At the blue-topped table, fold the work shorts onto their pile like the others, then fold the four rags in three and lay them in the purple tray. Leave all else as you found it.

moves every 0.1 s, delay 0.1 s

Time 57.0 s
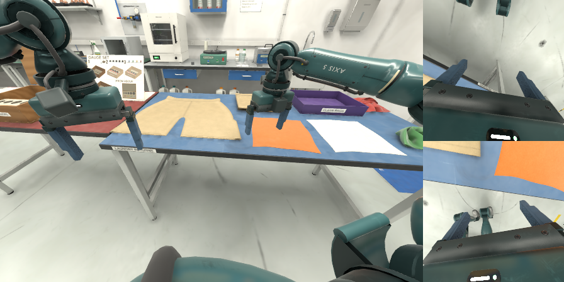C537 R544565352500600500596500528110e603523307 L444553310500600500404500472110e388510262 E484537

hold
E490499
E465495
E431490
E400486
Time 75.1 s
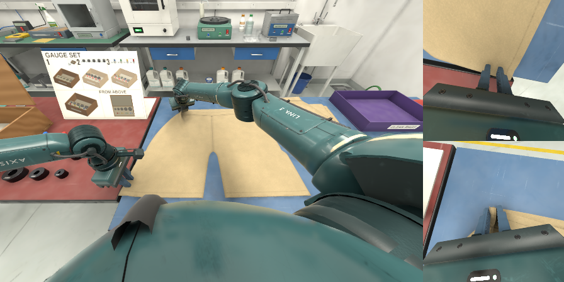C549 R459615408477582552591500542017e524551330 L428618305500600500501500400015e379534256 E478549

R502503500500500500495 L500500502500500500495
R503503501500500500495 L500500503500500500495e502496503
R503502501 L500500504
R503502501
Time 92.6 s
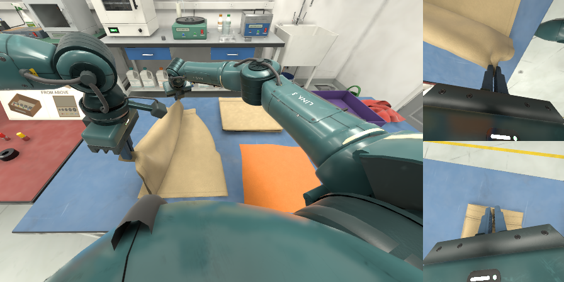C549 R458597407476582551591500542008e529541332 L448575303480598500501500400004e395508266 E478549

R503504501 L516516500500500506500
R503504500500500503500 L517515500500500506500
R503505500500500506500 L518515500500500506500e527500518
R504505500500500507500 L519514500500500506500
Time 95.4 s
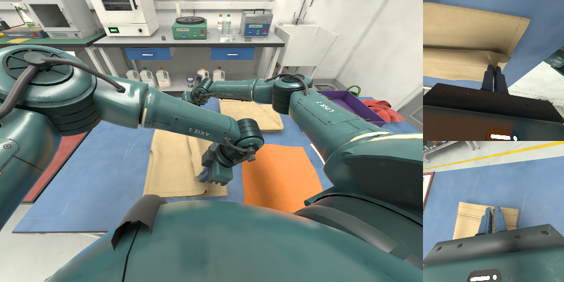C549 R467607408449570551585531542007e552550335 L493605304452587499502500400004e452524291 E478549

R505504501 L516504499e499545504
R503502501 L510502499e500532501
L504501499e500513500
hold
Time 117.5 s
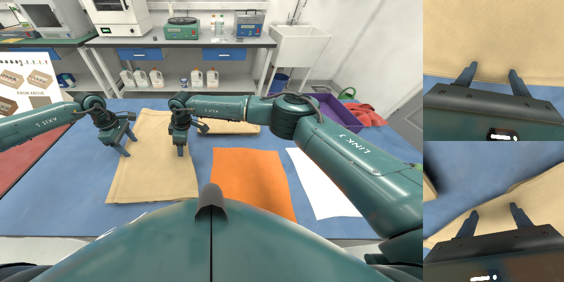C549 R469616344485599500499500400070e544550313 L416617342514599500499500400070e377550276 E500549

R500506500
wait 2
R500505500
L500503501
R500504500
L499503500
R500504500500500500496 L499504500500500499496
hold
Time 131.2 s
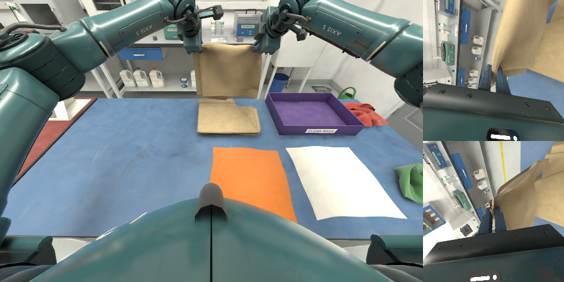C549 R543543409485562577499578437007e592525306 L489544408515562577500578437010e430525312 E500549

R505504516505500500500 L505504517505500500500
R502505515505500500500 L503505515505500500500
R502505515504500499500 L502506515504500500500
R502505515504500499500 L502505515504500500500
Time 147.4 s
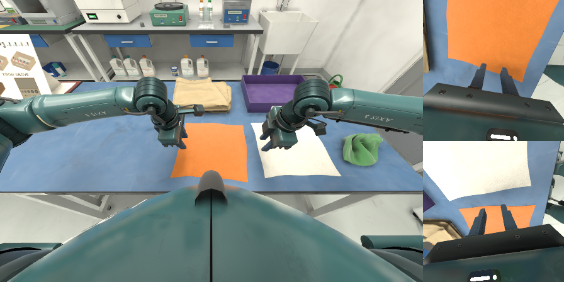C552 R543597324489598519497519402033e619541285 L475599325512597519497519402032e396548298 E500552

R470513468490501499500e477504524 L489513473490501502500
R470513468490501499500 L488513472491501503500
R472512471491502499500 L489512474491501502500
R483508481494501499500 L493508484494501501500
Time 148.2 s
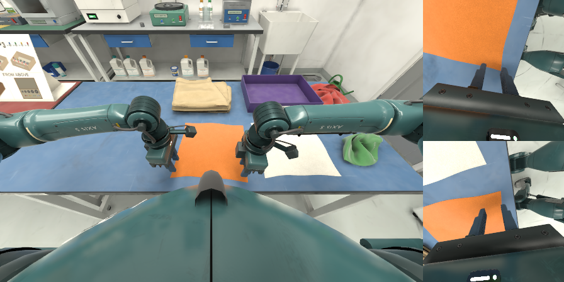C552 R526605305492600501494500400033e605545299 L469606309508600499493500400032e391551293 E500552

hold
R499500501
hold
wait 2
R501509500 L502509500
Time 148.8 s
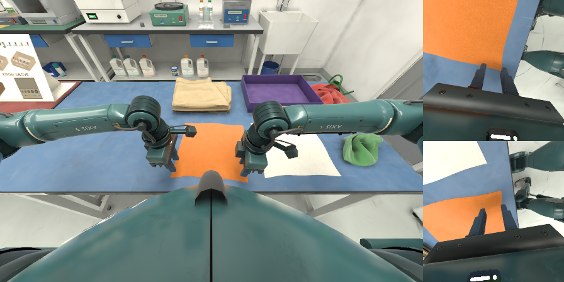C552 R526605306492600501494500400033e605545299 L469606309508600499493500400032e391551293 E500552

R502518499 L503518501
R502522499 L503522501
R502521499 L502521500
R501515500 L501515499
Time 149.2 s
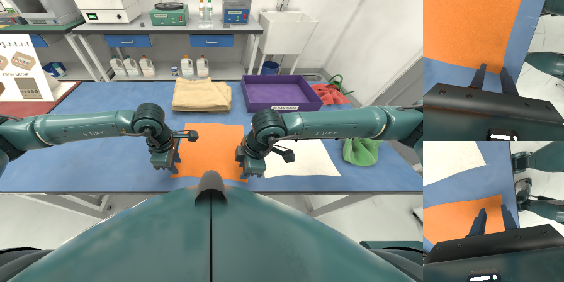C552 R527611306492600501494500400033e605548298 L470612310508600499493500400032e392554293 E500552

R501509500 L501509500
R500506500 L500506500
R500506500 L500506500
hold
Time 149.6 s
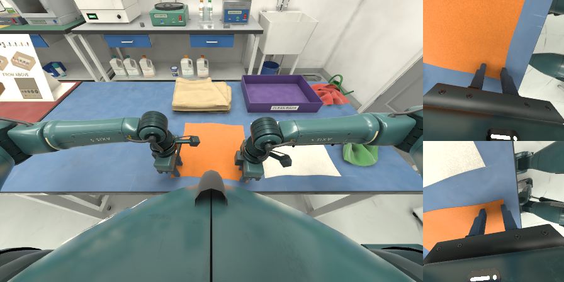C552 R527616306492600501494500400033e605551298 L470617310508600499493500400032e393557293 E500552

R500504500
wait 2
R500504501499500500497 L500502501500500500497
R500504502499500500492 L500502502500500500493
R500504502 L500503503
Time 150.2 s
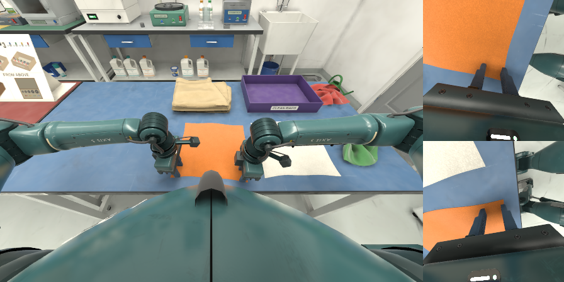C552 R527616306492600501494500400030e605551298 L470618310508600499493500400030e393557293 E500552

R500504501500500500496 L500503503500500500495
R500504502 L500503503
R500504502499500500495 L500503503500500500496
R501503503 L500503503
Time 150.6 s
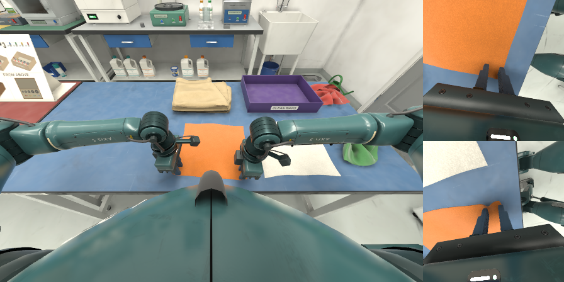C552 R527616307492600501494501400022e605551298 L470618311508600500493500400021e393557294 E500552

R501503503500500501494 L500503503500500500494
R501503503 L500503503
R501504502499500500495 L500503504500500500495
R501504503
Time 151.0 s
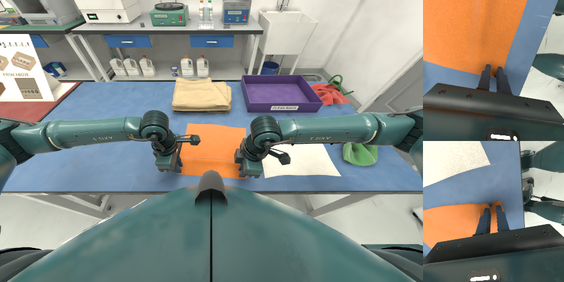C552 R527616308491600501494501400014e605551298 L470618312508600500493500400014e393557294 E500552

R501504503500501499494 L499503503500500500494
R501504504500501500494 L499503504500500500494
R501504504500500500495 L499503504500500500495
R502504503499500500495 L500503503500500500495
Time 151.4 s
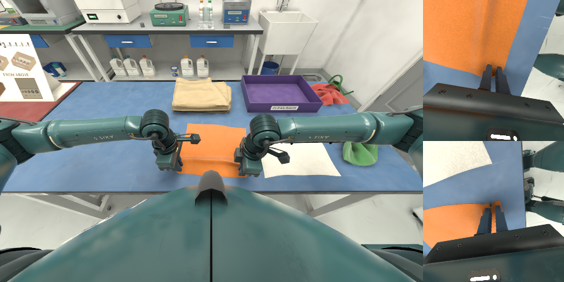C552 R527616309492600501493500400010e605551298 L470618313508600500493500400010e394557294 E500552

R502504501499500499495 L500503502500500501495
hold
L499503501
hold
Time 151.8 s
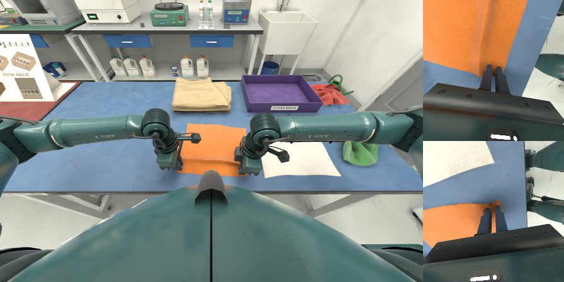C552 R527616310492600501493500400010e605551298 L471617313508600500493500400009e394557295 E500552

hold
R501500501 L499499501
R501496501 L499495502
R501492501500500500500 L499492502
R501490501 L498492501
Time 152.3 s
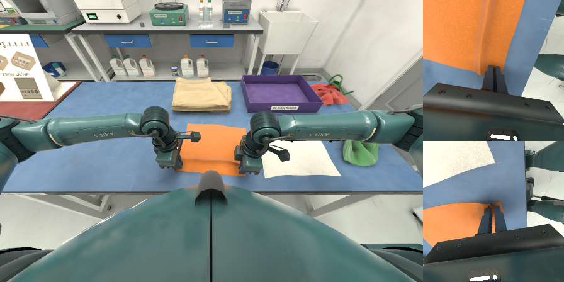C552 R527614310492600500493500400003e605550298 L471616314508600500493500400003e394556294 E500552

R501490502 L499490501
R501491502 L499491501
R501495501 L500494501
Le499496501
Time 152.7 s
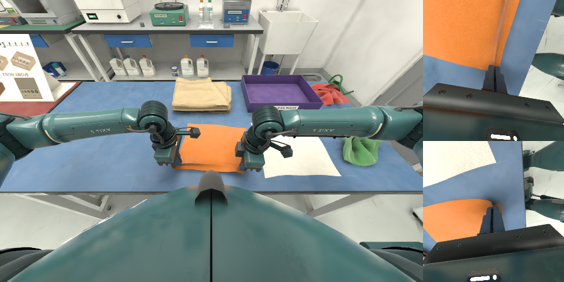C552 R527611310492600501493500400003e605548298 L470612314508600500493500400002e394555295 E500552

hold
R500500500
hold
R501499500 L499499501499500500500
R502494502497501500500 L501494505497501500500
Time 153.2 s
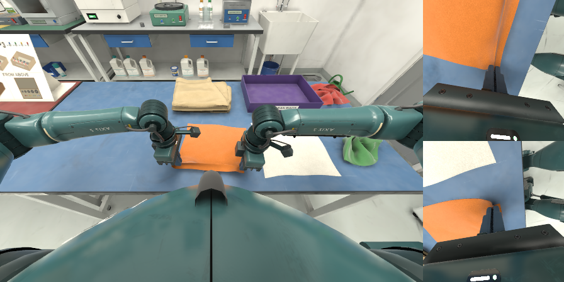C552 R527610310492600501493500400003e605548298 L470612314508600500493500400002e394554295 E500552

R502488505495502500500 L503489510495502501500
R502486507494503500500 L504486512494503501500
R503486507493503500500 L504486513493503501500
R503490510491502501500 L502490514492502501500
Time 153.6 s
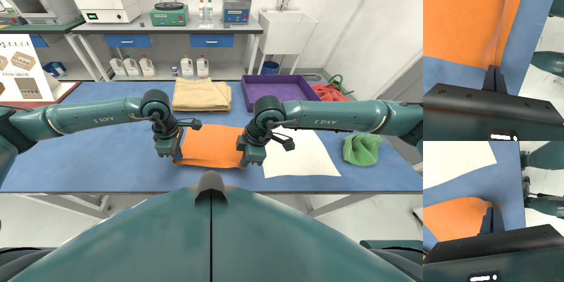C552 R528606312491599495491494401003e605546298 L472608317508599493490494401002e396552298 E500552

R502495515490501501500 L502494516491501501500
R502497517490500501500 L502497518490500501500
R502497517491500501500 L502498517490500502500
R502501515492500501500 L502501514491500502500
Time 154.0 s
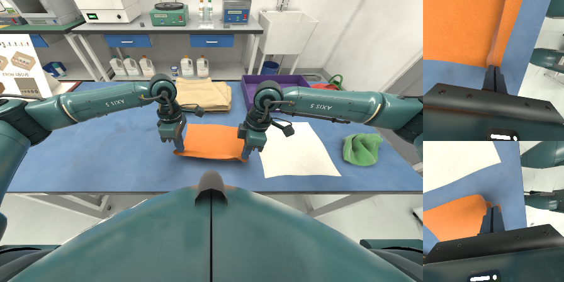C552 R529603317489598481489480403003e604546299 L473605324506598480489480403002e402551302 E500552

R502506512492500500500 L501505512492500501500
R502508510492500500500 L501508511493500501500
R501508509493500501500 L501508510493500501500
R502508510493500501500 L501507510493500501500
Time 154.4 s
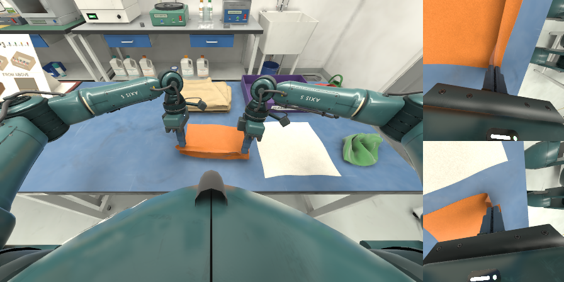C552 R529604323488594469490468406003e600548302 L473606330505594467489468406002e409552306 E500552

R502507510493500500500e490501506 L501507509492500501500
R501509509492500500500 L501509509492500501500
R501510508492500500500 L500511507492500501500
R501512507491500501500 L500512507492500501500
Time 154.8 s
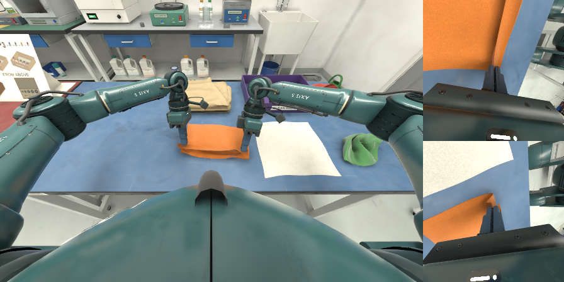C552 R530608327487590459490457410003e596549304 L474609334504590456490457410002e416554308 E500552

R501511506492500501500 L501511506492500501500
R501507504 L501506504495500501500
R501502501499500500500
hold
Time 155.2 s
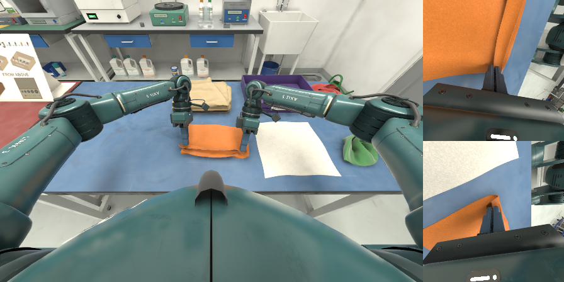C552 R530612329486585449491448415003e591553306 L474613336503585447491448415002e423556310 E500552

R500500500
R500500500
R500499496499500499500 L499499497499500500500
R500497493498500500500 L499497493
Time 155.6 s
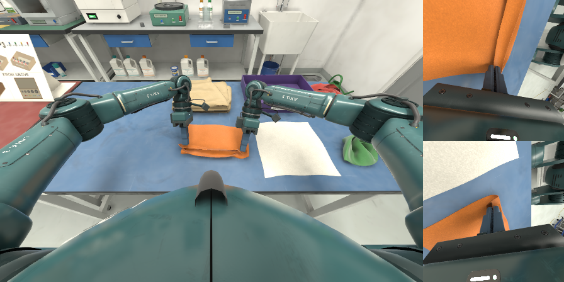C552 R530612329486585449491448415003e591553306 L474613336503585447491447415002e423556310 E500552

R499496492498500500500 L499496491498500501500
R499496491497500500500 L499496492497500501500
R499496491 L499496492e496496500
R499496492498500500500 L499497492498501500500e495493500
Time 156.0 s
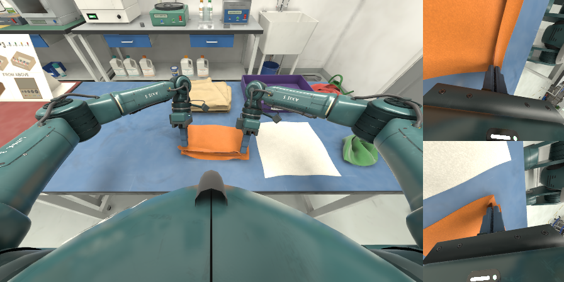C552 R530610326486583447491445417003e592553306 L474612333502583445491445417002e421556310 E500552

L499498495e498497500
R500499499499500500500 L499499498499500500500e499499500
hold
hold
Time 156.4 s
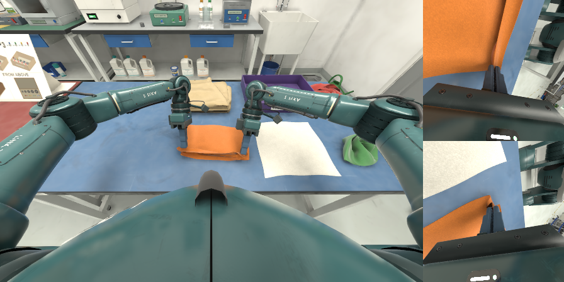C552 R530609324486582445491444418003e593552305 L473611331502582443491443418002e420554309 E500552

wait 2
R501501501501500500507 L500501502502500500508
R501501502503500500517 L500501503503500500518
R500501503504500500500 L500501503503500500500
R500501504504500499505 L501501504504500499519
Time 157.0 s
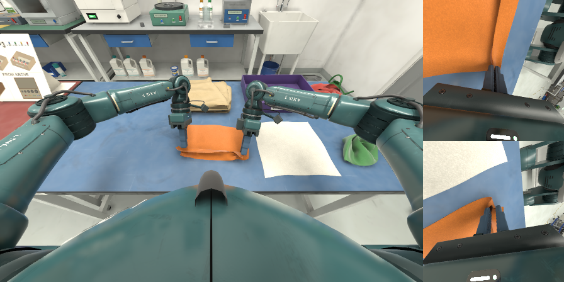C552 R530609324486583446491445417016e593552305 L473611331502583445491445417002e420554309 E500552

R501503506508500499500 L501503506508500499500
R501504508512500499500 L501504508512500499511
R501504509514500499500 L501504508515500498500
R500504509515500498500 L501504509515500498500
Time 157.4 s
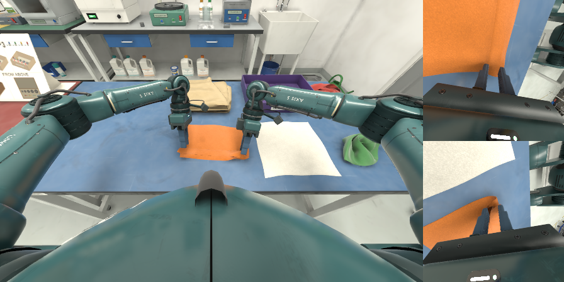C552 R530611327487589457490455411021e595551304 L474612334503589454490455411022e417553309 E500552

R501505511515500498500 L502504511515500498500
R502505512515499498500 L502505512515500498500
R502505513516499499500 L501505513516500498500
R501504514515500499500 L502504513515500498500
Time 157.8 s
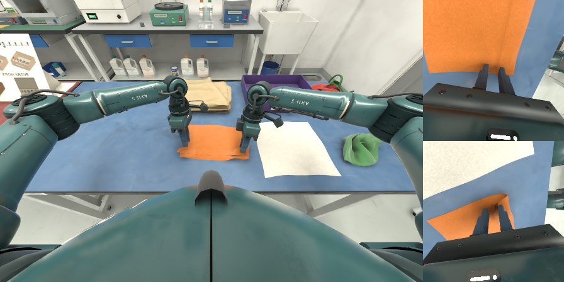C552 R530613331490597477489476404021e598549303 L474614338505597475489476403022e412552307 E500552

R501503515512500499500 L502503515512500499500
R502502516509500499500 L502503517508500499500
R503502517507500499500 L502502518507500499500
R502501518506500499504 L502501517506500499504
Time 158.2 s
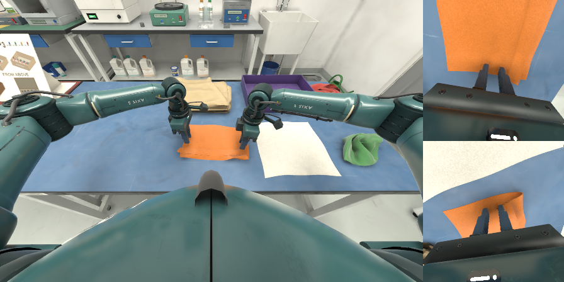C552 R531614338491599495489494401021e599548302 L475616345507599493489494401022e410552306 E500552

R501497517 L502497516504500499500
R502493516502500500504 L502493516502500500504
R502491516 L502491516
R502491515 L502490515
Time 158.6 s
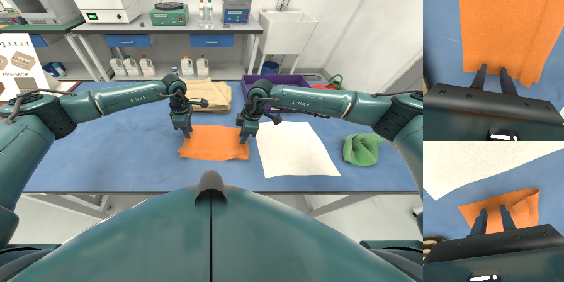C552 R532613345492600501489500401030e598548303 L475615352508600499489500401030e412551307 E500552

R501489513 L501489514
R501487511500500500504 L501488511500500500504
R501487510 L502487509
R501488510 L501487509
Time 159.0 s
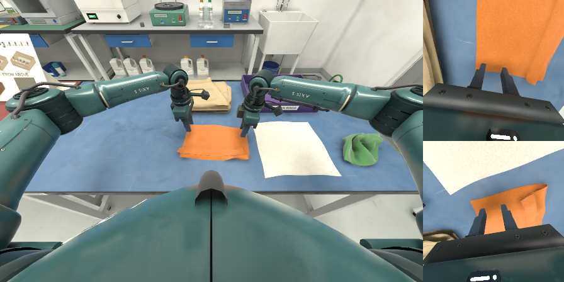C552 R533608351492600501489500401034e596546305 L476610358508600499489500401034e415549309 E500552

R501488510 L501487510
R501488509 L501488509
R501492506 L501492506
R500497502500500500503
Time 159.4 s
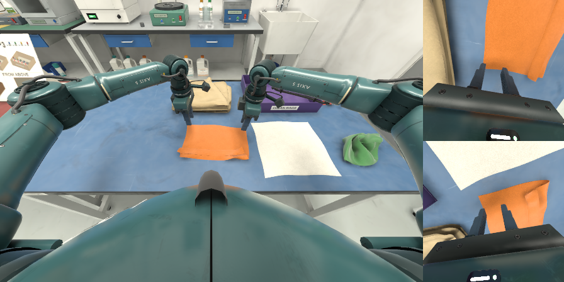C552 R533603355492600501489500401034e595544306 L477604361508600499489500401034e418546310 E500552

hold
hold
hold
hold
R501507504500500499497 L500508503500499501500
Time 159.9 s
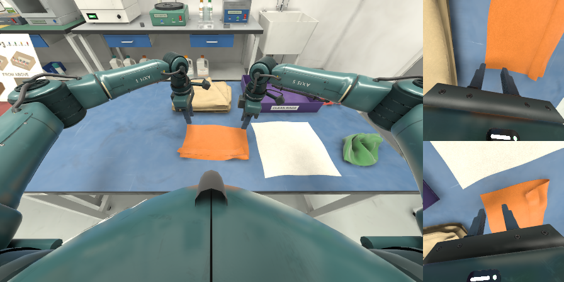C552 R533602355492600501489500401037e594543306 L477604362508600499489500401034e419546311 E500552

R501515508500500497494 L499515506500499502497
R501519510499499497500 L499519507500499503500
R502518510500499497500 L499518508500499503494
R502517510500499497500 L500518508
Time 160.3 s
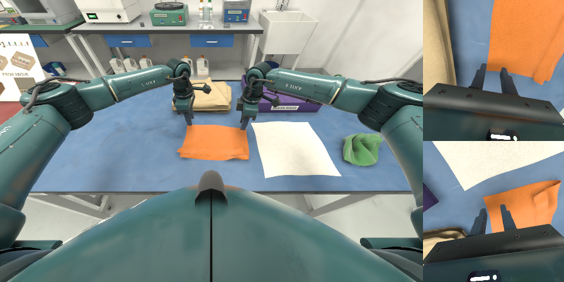C552 R533608358495600500490500400031e591545307 L476610364505600499490500400028e421548311 E500552

R501517509 L500517507501500502500
R501513506500500499500 L500513504
R501509502500500499497 L500509502
R500507500 L500507500
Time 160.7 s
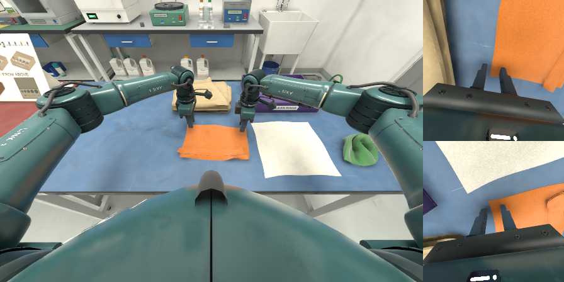C552 R534614361498600500491500400031e587548309 L476616367502600500490500400028e425550312 E500552

R500506499 L500506500
R500504500 L500504500
hold
hold
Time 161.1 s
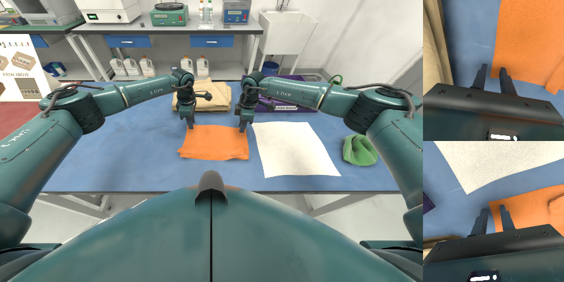C552 R534616362498600500491500400028e587549309 L476617367502600500490500400028e426552312 E500552

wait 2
R500504499500500500497 L500503499500500500497
R500504498501500500493 L500503498500500500493
R500504498
R500504498500500500497 L499503499500500500497
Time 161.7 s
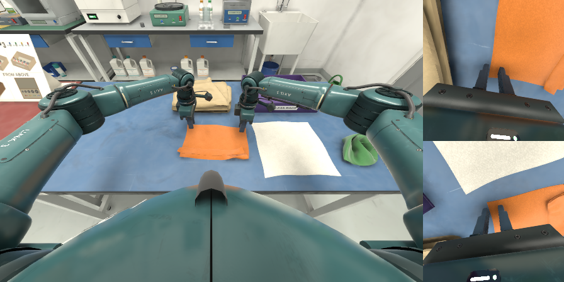C552 R534616361498600500491500400021e587549309 L476617367502600500490500400021e425551312 E500552

R500504498 L499503498
R500504498500500500497 L499503498499499500496
R500503497 L499503497
R500503497500500500495 L499503497500500500496
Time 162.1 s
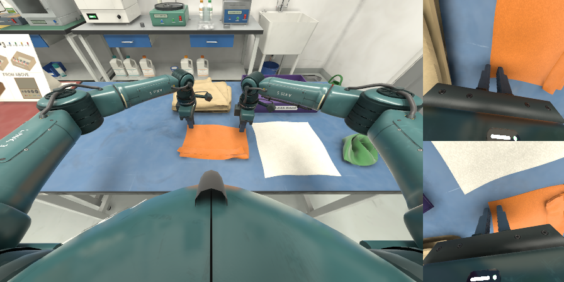C552 R534616361498600500491500400015e587549309 L476617366502600500490500400014e425551312 E500552

R500503497
R501503498500500500497 L499503498500500500497
R501503497 L499503497
R500503498499500500495
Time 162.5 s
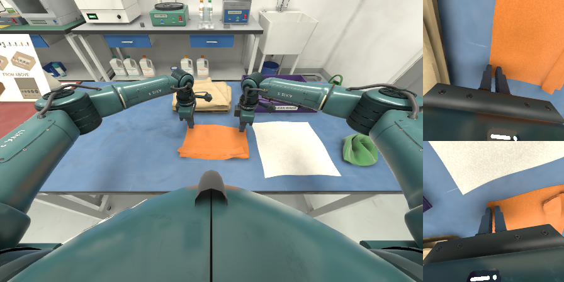C552 R533616360498600501491501400006e588549308 L476617365502600500490501400009e424551311 E500552

R500503497 L500503497
L500502497
R500503498
hold
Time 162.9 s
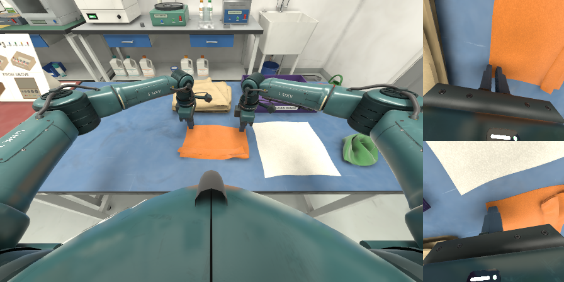C552 R533616359498600500491500400000e588549308 L476617364502600500490501400008e423551311 E500552

hold
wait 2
R501497499
R501492499500500501510
R500493502500501502500
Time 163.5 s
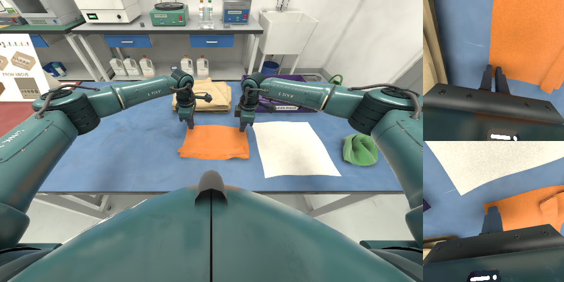C552 R534615358498600500491500400000e589548308 L476617364502600500490500400008e423551311 E500552

R500498503500501503518
R499500504500500503500 L499502499499500500495
R500501504501500503511
R500501505501500504500
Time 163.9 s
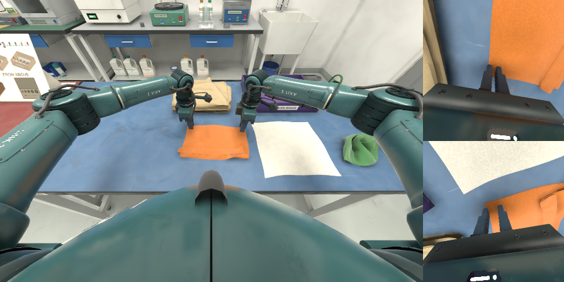C552 R533613360494600500490500400024e590548308 L476617364502600500490500400004e423551311 E500552

R500502504500500504500
R500504503
R500506501
R500507500
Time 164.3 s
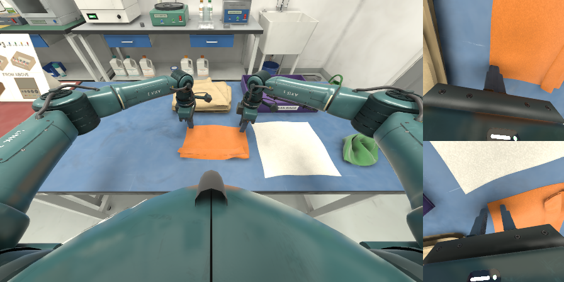C552 R534615361490599501490500400030e590549307 L476617364502600500490500400000e423551311 E500552

R500507500e499500500
R500507499e500498500
hold
hold
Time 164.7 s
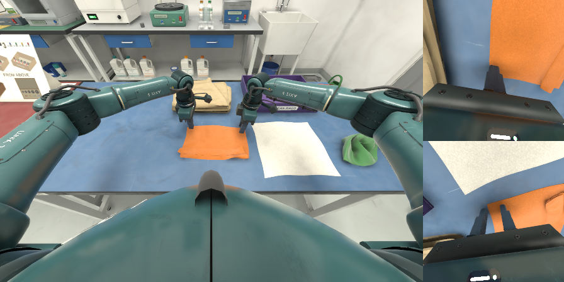C552 R534616361490599501490500400029e590549308 L476618364502600500490500400000e423552311 E500552

hold
R500507500500500500497
R500507499
R500507499500500500495
R500507499
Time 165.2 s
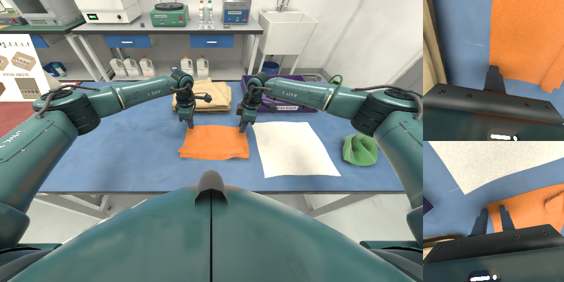C552 R534616361490599501490500400027e590549308 L476618364502600500490500400000e423552311 E500552

R500507499500500500497
hold
R500506500501500500497
hold
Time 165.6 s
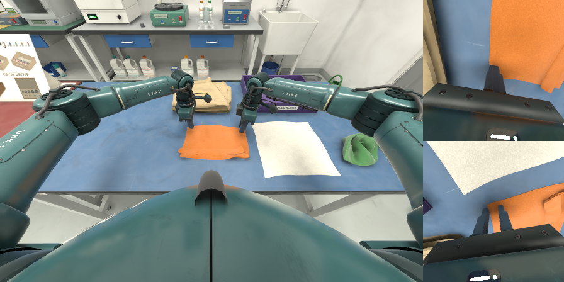C552 R533616361490599500490500400022e590549308 L476618364502600500490500400000e423552311 E500552

R500507499500500500496
hold
R501507498500500500495
hold
